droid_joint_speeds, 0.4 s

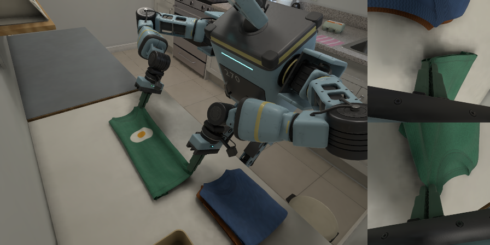R joints 127 50 -108 128 -120 74 -5, 488 -203 44, 43 -1 -90, 90 -2 43, 3. L joints 136 45 -119 126 -119 66 -1, 500 192 42, 44 0 -90, 90 -1 44, 3. Torso joints 369. Base. Camera 816 536 626, -47 -60 -65, -82 57 6

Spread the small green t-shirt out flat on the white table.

[-0.02, 0.02, -0.01, 0.11, -0.12, 0.04, 0.10, 0.96, -0.01, 0.02, -0.01, 0.10, -0.13, 0.04, 0.11, 0.96, 0.000, 0.000, 0.000, 0.000]
